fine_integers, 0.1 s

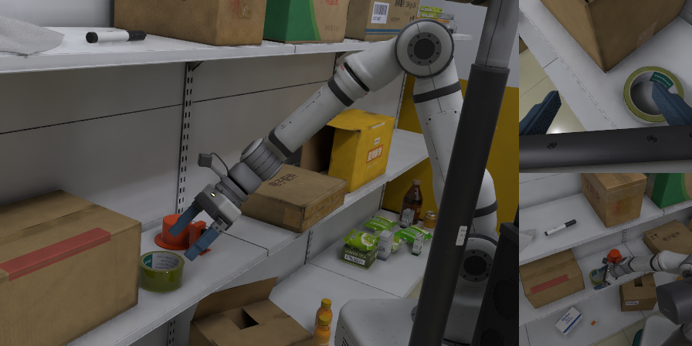R 215 533 127, -16 67 -73, 98 18 -5, 110. Camera -786 656 610, 92 -24 -31, -22 -97 11
21487,53337,12745,-16056,-18764,-5772,11000

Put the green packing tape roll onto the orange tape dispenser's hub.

25809,55637,10910,-17443,-19184,-5587,11000
